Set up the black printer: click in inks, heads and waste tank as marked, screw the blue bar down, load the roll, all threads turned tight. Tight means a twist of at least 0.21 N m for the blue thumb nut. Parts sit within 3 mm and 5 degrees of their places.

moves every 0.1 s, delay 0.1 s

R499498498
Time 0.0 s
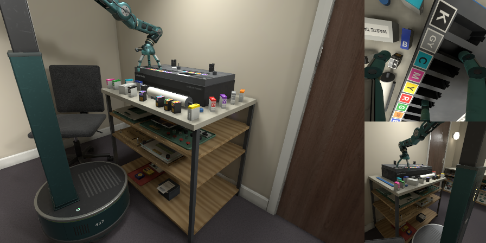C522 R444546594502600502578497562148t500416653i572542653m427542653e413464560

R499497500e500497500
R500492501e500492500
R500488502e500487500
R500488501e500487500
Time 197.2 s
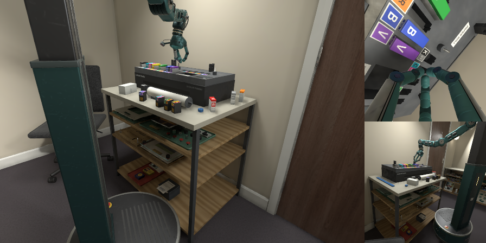C522 R498527565520587546552451570006t500489653i510506653m490506653e476464489

hold
hold
hold
hold
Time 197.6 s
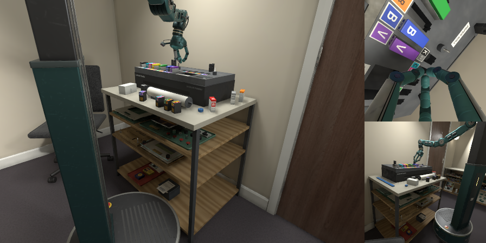C522 R500529566519587545552452570006t500489653i510506653m490506653e476464489

hold
hold
B506500500
B515500500
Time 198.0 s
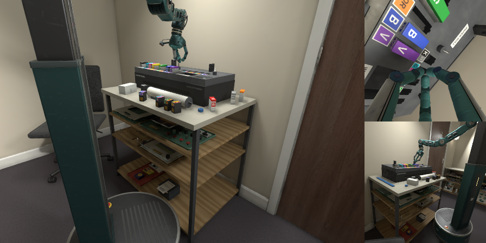C522 R499528565520587546552451570006t500489653i510506653m490506653e477464489

B519500500
B513500499
hold
hold
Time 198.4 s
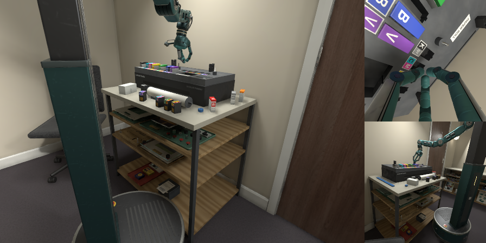C522 R506529568519587545552452570006t500489653i510506653m490506653e482464491

hold
hold
hold
hold
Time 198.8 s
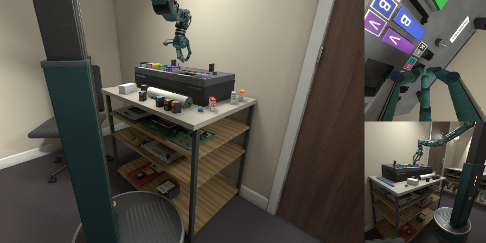C522 R504528567519587546552452570006t500489653i510506653m490506653e481464491

hold
hold
hold
hold
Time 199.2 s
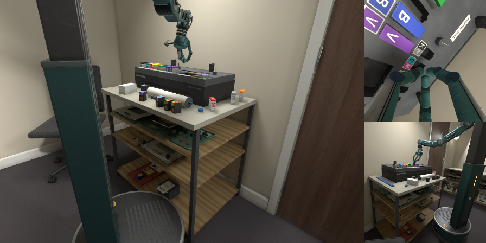C522 R505528567519587545552452570006t500489653i510506653m490506653e482464491

R507502491499507504500t500496500i503502500m497502500
R516504482499514508500t500491500i508505500m492505500
R524506473498521511500t500486500i512507500m488507500
R528506467498524512500i510506500m490506500
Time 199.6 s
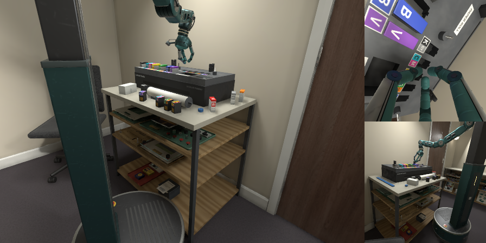C522 R510530561519589541568458560022t500480653i516509653m484509653e485468487

R530506462499527514500
R531507459499530514500
R532507457499531514500
R532507456499531513500
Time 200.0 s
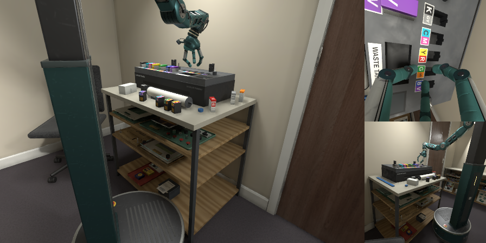C522 R522532544516593533593475526035t500474653i522513653m478513653e492475475

R533506454499531513500
R532505452499531513500
R532505449499530512500
R531506446499529511500
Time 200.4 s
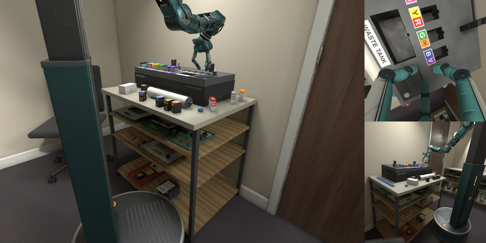C522 R534535523511596526598493483035t500474653i522513653m478513653e497482460

R529507445498528510500
R526510444497525510500
R519518447495520508500
R512526450492514505500
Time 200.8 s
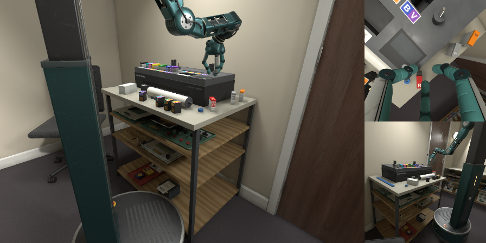C522 R545541497505598518585506447035t500474653i522513653m478513653e498486448

R502530458490505503500
R494531466490498502500
R489530475490492501500
R489528482490489501500
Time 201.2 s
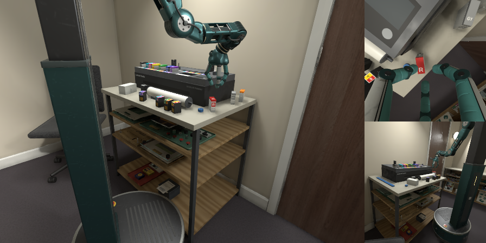C522 R542552484502600506586502449035t500474653i522513653m478513653e497488444

R492524490493491501500
R496520495
R499512498499499500500
hold
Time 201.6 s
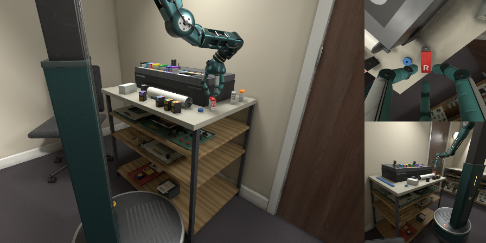C522 R540560481500600500590500456035t500474653i522513653m478513653e498487445

hold
hold
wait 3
R500499500
hold
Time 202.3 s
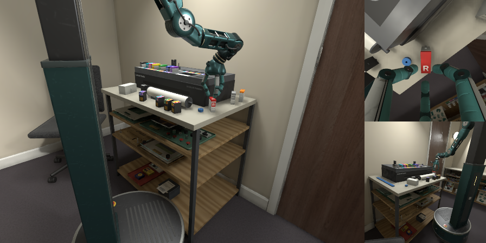C522 R540560481500600500590500456035t500474653i522513653m478513653e498487445

hold
hold
R500507501
R501513501
R501516501
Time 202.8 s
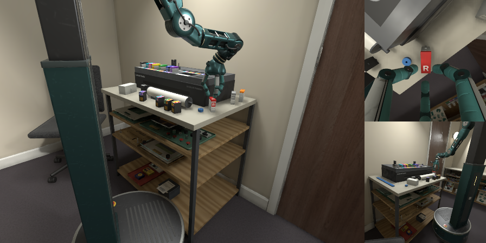C522 R540562481500600500590500456035t500474653i522513653m478513653e499486446

R501515501
R500512500
R500507500
hold
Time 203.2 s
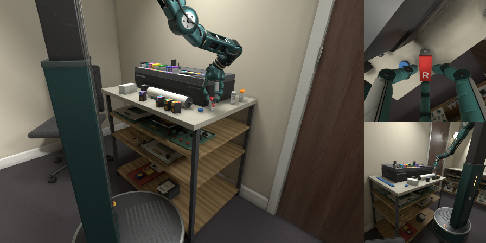C522 R540567481500600500590500456035t500474653i522513653m478513653e501485447

hold
hold
Rt500506500i495497500m505497500
hold
Rt500506500i495497500
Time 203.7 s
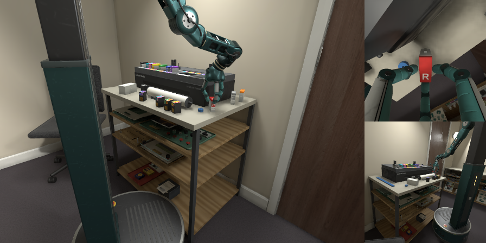C522 R540568481500600500590500456028t500478653i520511653m481511653e501485447

Rt500501500i499500500m505497500
Rt500505498i494497498m505497498
Rt500511495i486492493m512493494
Rt500516492i480489489m517490490
Rt500513494i485491491m513492492
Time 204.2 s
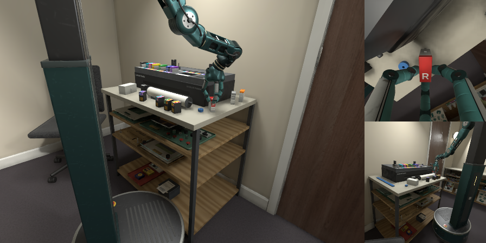C522 R540568481500600500590500456023t500480652i518510652m484509652e501485447

R501497500i485491492m512493493
R500491500
R500482500m512493494
R500473500
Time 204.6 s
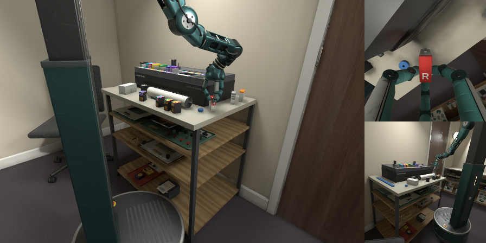C522 R540563481500600500590500456023t500480652i518510652m484509652e499486446

R500475500i484490491m513493493
R499487500t500514493i482489490m515492492
Rt500516493i481488489m517490491
R500500500t500517492i480487488m518490490
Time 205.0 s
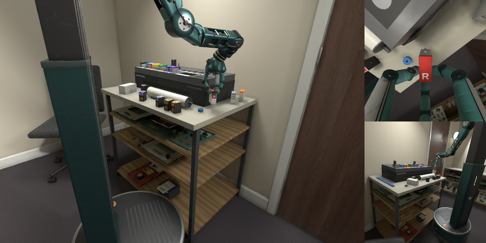C522 R540558481500600500590500456023t500480652i518510652m484509651e498487445

Ri480487488
R502492501501501500500i480487488
R504479504501503498500
R503469508500509496500
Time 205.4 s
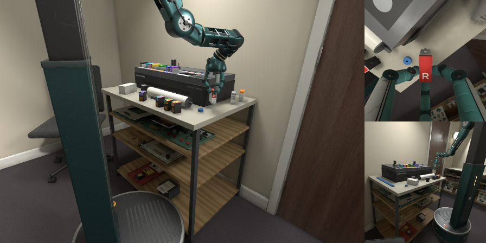C522 R541554482501600501589499454022t500480652i518510652m484509651e497488445

R499466512498517494500
R496463518497523494500i480487488
R494459524497525494500i480487488
R491454530499524495500i480487488
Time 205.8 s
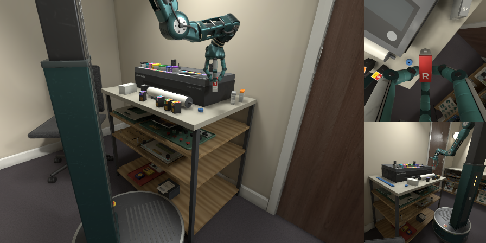C522 R540536490510599494568489428022t500480652i518510652m484509651e492490446

R485452534502521498500i480487488
R480453537503516501500i480487488
R476454538504512502500i480486488
R473456538504509503500i480486488
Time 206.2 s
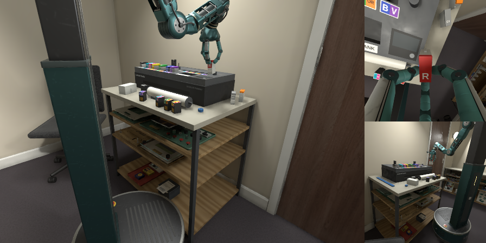C522 R533519504509600496552492415022t500480652i518510652m484509651e491488453

R472457538504507503500i480486488
R471457539504505503500i480486488m517491491
R470458538504504503500i480486488
R468458538504504503500i480486488
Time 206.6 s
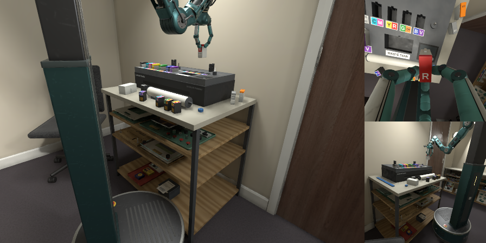C522 R520499523505600502545499411022t500480652i518510652m484509651e492482464

R468459537503504503500i480486488
R468458537503503503500i480486488
R468458536503503502500i480486488
R467458536503503502500i480486488
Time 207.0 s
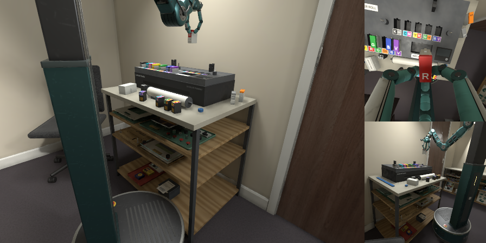C522 R507482539502600506540504409022t500480652i518510652m484509651e491474478

R466457535i480486488
R466457534502502501500i481486488
R465456533502502501500i481485488
R465456532501503501500i481485488
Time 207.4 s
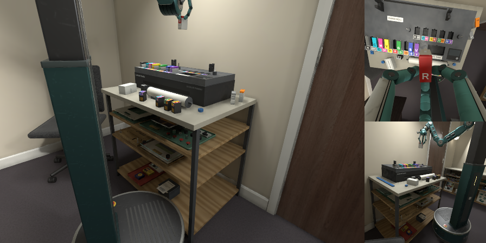C522 R495466552500600507538507408022t500480652i518510652m484509651e486461492

R465456532501503500500t501517492i481485488
R465456531501503500500t501517492i481485488
R464455530501503500500t501517492i481485488
R464455528502503500500t501517492i481485488
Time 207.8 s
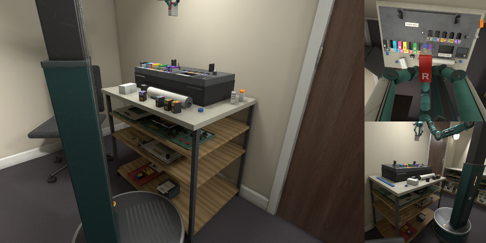C522 R481448565500600508534507406022t500480652i518510652m484509651e477443504

R465456527503504500500t501517492i481485488
R468460525503504499500t501517492i481485488
R471463522504503499500t501517492i481485488
R474468518504503500500t501517492i481485488
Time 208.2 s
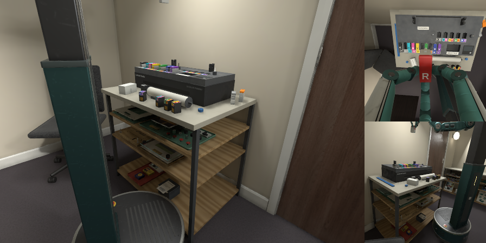C522 R467431577502599511529510405022t500480652i518510652m484509651e467426511

R478473515504503500500t501517492i481485487
R485481511503502500500t501517492i481484487
R493490505t501517492i481484488
Rt501517492i481484488
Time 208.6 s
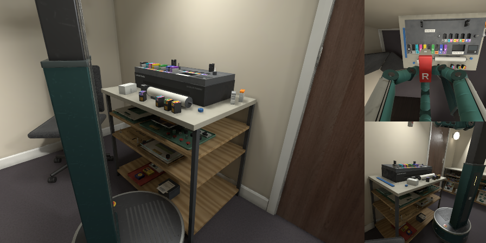C522 R461423582502599514526513404022t500480652i518510652m484509651e463417512

Rt501517492i481484488m516491491
Rt501517492i481484488
Rt501517492i481484488
Rt501517492i481484488
R500500499t501517492i481484488
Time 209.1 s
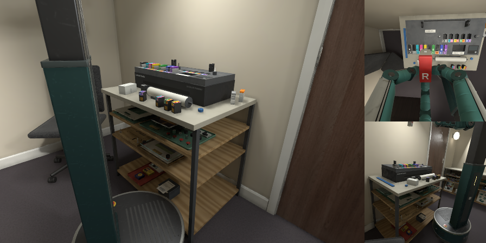C522 R461423582502599515526514404022t500480652i518510652m484509651e463417512

Rt501517492i481484488
Rt501517492i481484488
Rt501517492i481484488
Rt501517492i481484488
Rt501517492i481484488m516491492
R500501499t501517492i481484488
R500504499t501517492i481484487e499505500
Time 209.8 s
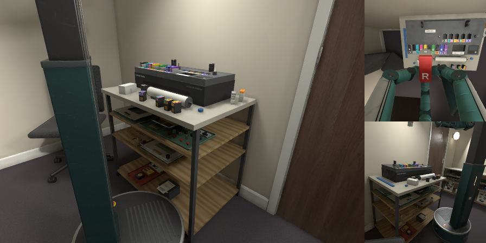C522 R461424582502599515526514404022t500480652i518510652m484509652e463417512

R500508499t501517491i481484487e499509500
R500512500t501517491i481484487e499512500
R500515500t501517491i481484487e499515500
R500519500t501517492i481483487e500519500
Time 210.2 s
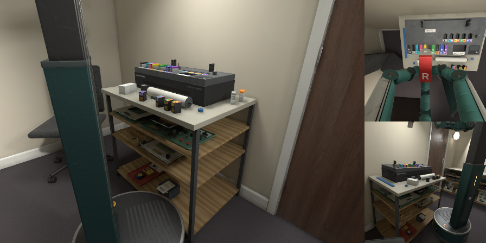C522 R461428582502599515526514404022t500481652i518510652m484509652e463422512

R500521500t501517492i481483487e500522500
R500524500t501517492i481483487e500524500
R500527499t501517492i481483487m516492492e500527500
R500526499t501517492i481483487e500526500
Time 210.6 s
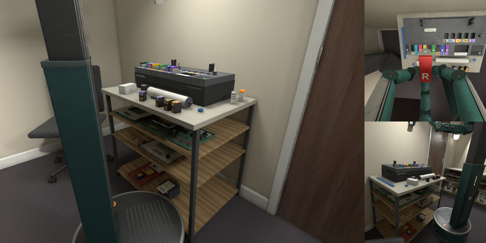C522 R461439582502599515526514404022t500480652i518510652m484509652e463433512

R500523499t501517492i481483487e500524500
R500522500t501517492i481483487e500523500
R500522500t501517492i481483487m515492492e500522500
R500520500t501517492i481483487m515492492e500520500
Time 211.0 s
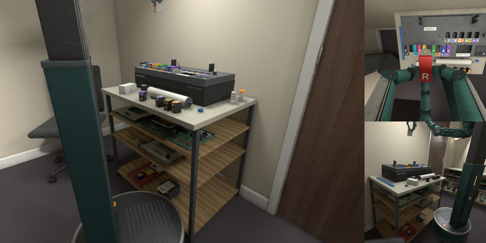C522 R461449582502599515526514404022t500480652i518510652m484509652e463443512

R500518499t501517492i481483487m515492492e500519500
R500518499t501517492i481483487m515492492e500519500
R500519499t501517492i481483487m515492492e500520500
R500521500t501517492i481483487e500521500
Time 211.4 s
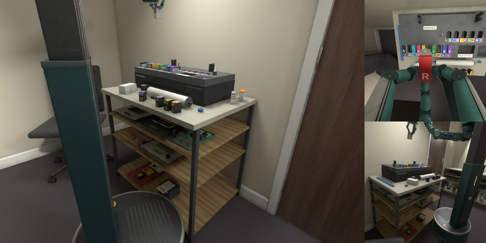C522 R461458582502599515526514404022t500480652i518510652m484509652e463451512

R500521500t501517492i481483487e500521500
R501520500t501517492i481483487e500520500
R501520499t501517492i481483487e500521500
R500520499t501517492i481483487e500521500
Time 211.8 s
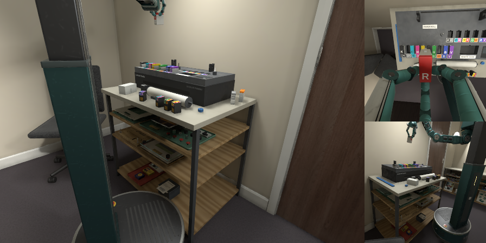C522 R461466582502599515526514404022t500480652i518510652m484509652e463460512

R500520500t501517492i481483487m515492492e499520500
R500519500t501517492i481483487m515492492e499519500
R500518500t501517492i481483487m515492492e500519500
R500520499t501517492i481483487m515492492e500521500
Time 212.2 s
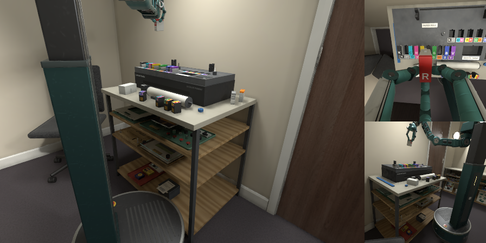C522 R461475582502599515526514404022t500480652i518510652m484509652e463468512

R500521499t501517492i481483487m515492492e500522500
R500522500t501517492i481483487e500522500
R500522500t501517492i481483487e500522500
R500521500t501517492i481483487e500521500
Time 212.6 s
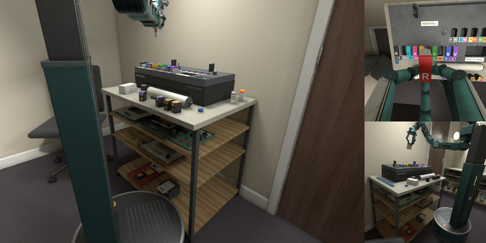C522 R461483582502599515526514404022t500480652i518510652m484509652e463477512

R500520499t501517492i481483487e500521500
R500520499t501517492i481482487e500521500
R500521499t501517492i481482487e500522500
R500522500t501517492i481482487m514492493e500522500
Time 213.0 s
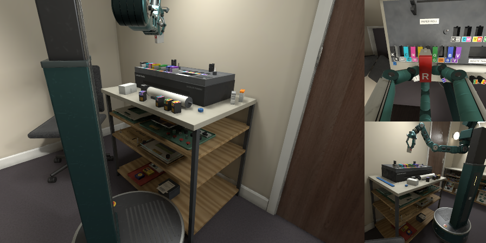C522 R461493581502599515526514404022t500480652i518510652m484509652e463486512

R500522500t501517492i481482487e500522500
R500521500t501517492i481482487e500521500
R500520500t501517492i481482487e500520500
R500518500t501517492i481482487e500519500
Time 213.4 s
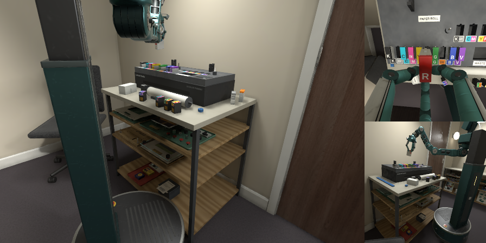C522 R461501582502599515526514404022t500480652i518510652m484509652e463495512

R500520499t501517492i481482487e500521500
R500522499t501517492i481482487e500523500
R500522500t501517492i482482487e500522500
R500520500t501517492i482482487e500520500
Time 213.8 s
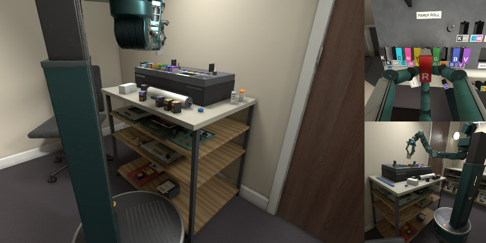C522 R461510582502599515526514404022t500480652i518510652m484509652e463504512

R500516500t501517492i481482487e500517500
R500513499t501517492i481482487e499513501
R500509499t501517492i481482487e500511500
R500506499t501517492i482482487
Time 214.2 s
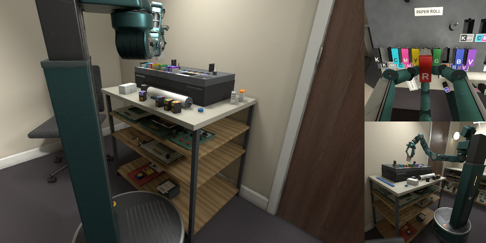C522 R461516582502599515526514404022t500480652i518510652m484509652e463510512

Rt501517492i482482487
Rt501517492i481482487
Rt501517492i481482487m514493493
Rt501517492i482482487
Rt501517492i482482487
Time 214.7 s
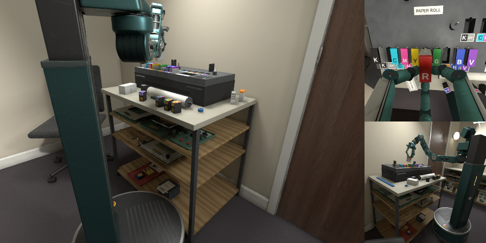C522 R461516581502599515526514404022t500480652i518510652m484509652e463511512

R500502500t501517492i482482487
R500510501500500499500t501517492i481482487
R500518502t501517492i481482487
R499522502t501517492i482482487
R499521501t501517492i482482487
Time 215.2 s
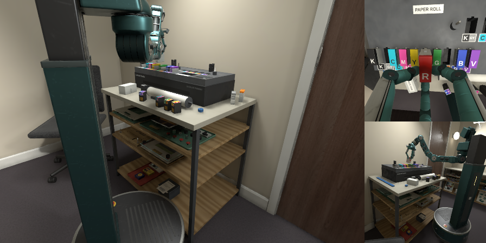C522 R461521582503599515526513404022t500480652i518510652m484509652e462516511

R500518500t501517492i482482487
R500515499t501517492i482482487m513493493
R500509499t501517492i482482487m513493493
Rt501517492i482482487m513493493
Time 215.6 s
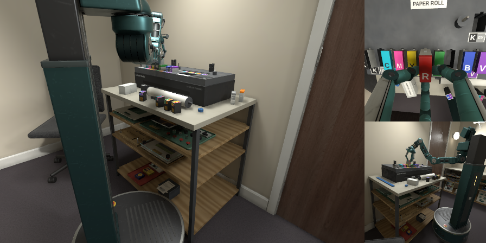C522 R461529582503599515526513404022t500480652i518510652m484509652e462522511

Rt501517492i482482487
Rt501517492i482482487
Rt501517492i482482487
R500501499499500501500t501517492i482482487
R500503499499499502500t501517492i482482487
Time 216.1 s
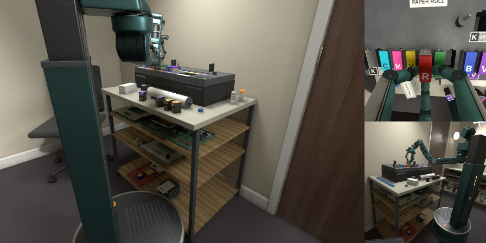C522 R461529582502599514526513404022t500480652i518510652m484509652e462521511

R500503499t501517492i482481487
R500503499t501517492i482481487
R500502499t501517492i482481487
R500502498499500499500t501517492i482481487
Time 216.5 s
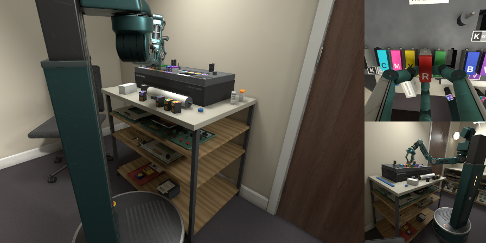C522 R460531582501599514527513405022t500480652i518510652m484509652e463523510

R499500499498500498500t501517492i482481487
R497500500497500497500t501517492i482481487
R497500503495500498500t501517492i482481487
R499502504493500499500t501517492i482481487
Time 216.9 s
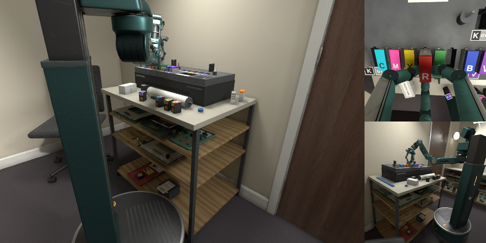C522 R460531582504600509527508404022t500480652i518510652m484509652e461520511

R501503504493500501500t501517492i482481487
R502504503495500502500t501517492i482481487
R502504502498501502500t501517492i482481487m513493494
R501504501t501517492i482481487m513493494
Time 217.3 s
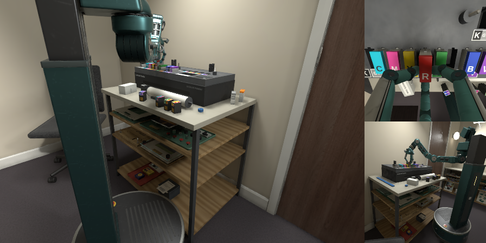C522 R460533583502600501527501404022t500480652i518510652m484509652e462514512

R500504500500500501500t501517492i482481487m513493494
R500503500t501517492i482481487m513493493
R501503500t501517492i482481487
Rt501517492i482481487
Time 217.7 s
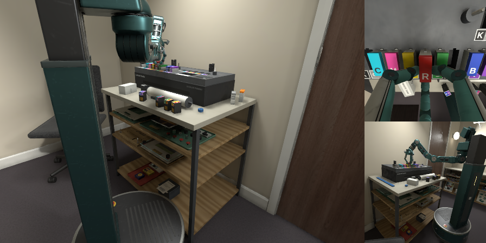C522 R461535583501600501527501404022t500480652i518510652m484509652e463515512

Rt501517492i482481487
Rt501517492i482481487m512493494
Rt501517492i482481487
Rt501510496i489490494m507496497
Rt500501500i499499500m501500500
Rt500499500i501500500m499500500
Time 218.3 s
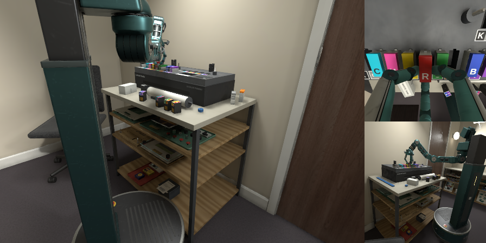C522 R461535583501600501527501404024t500480653i518511653m483510652e463515512

Rt500499500i501501500m499501500
Rt500499499i501501499m498501499
Rt500498499i501501499
Rt500497499i502501499m497502500
